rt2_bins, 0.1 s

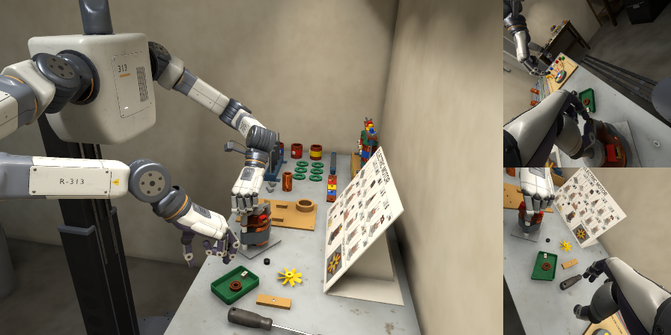R 440 -305 195, -2 -2 -100, 87 50 -3, 54, tips 15 12 124, 24 82 126, 6 81 126, -10 40 66, -21 39 59. L 441 -19 133, 7 -2 -100, 23 97 0, 0, tips 18 -35 106, 19 -56 108, 6 -45 63, -10 -42 57, -22 -42 51. Base. Camera 668 -846 644, -22 89 -39, 97 24 -1

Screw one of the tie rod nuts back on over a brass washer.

0 128 128 128 128 128 128 111 128 128 128 128 128 128 128 128 128 128 128 128 128 128 128 128 128 128 128 128 128 255 128 130 129 128 126 129 128 128 128 128 129 129 128 129 129 128 128 128
